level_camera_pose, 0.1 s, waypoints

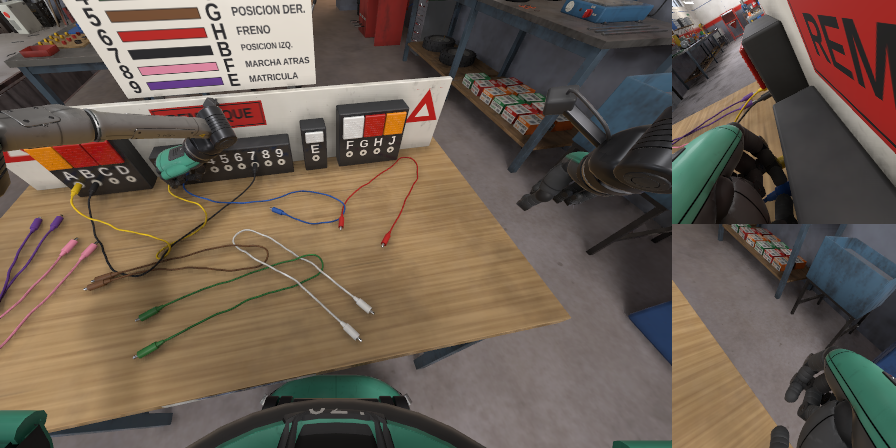R 345 312 303, -16 97 20, 77 0 64, 13, tips 17 27 106, 17 67 107, 6 44 74, -9 40 66, -21 39 59. L -389 420 468, -26 95 16, 95 22 23, 1, tips 16 -35 106, 18 -57 108, 6 -45 62, -10 -43 55, -22 -42 51. Base. Head 0 46. Camera 453, 0 79 61, 100 0 0
R586578326484597520577500564013t500500500i500500500m500500500r500500500l500500500 L403605367474595516595522523001t500500500i500500500m500500500r500500500l500500500 B500500500 E500500

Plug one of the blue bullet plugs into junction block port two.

L403605367474595516595522523005t500503499i500498499m500499500 E502498
